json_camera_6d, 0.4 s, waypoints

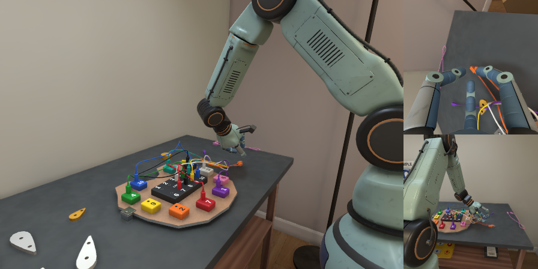R 149 59 912, 48 51 72, -50 83 -26, 23, tips 0 -19 147, 17 10 147, -17 10 147. Base. Camera 1143, 3 -96 -27
{"arm": {"position": [0.149, 0.059, 0.912], "rotation": [0.724, 0.234, -0.650, -0.499, 0.827, -0.258], "gripper": 0.023, "thumb": [0.000, -0.019, 0.147], "index": [0.017, 0.010, 0.147], "middle": [-0.017, 0.010, 0.147]}, "base": [0.000, 0.000, 0.000]}

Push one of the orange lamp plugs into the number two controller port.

{"arm": {"position": [0.148, 0.096, 0.923], "rotation": [0.748, 0.200, -0.633, -0.424, 0.878, -0.223], "gripper": 0.023, "thumb": [0.000, -0.019, 0.147], "index": [0.017, 0.011, 0.147], "middle": [-0.016, 0.010, 0.146]}, "base": [0.000, 0.000, 0.000]}
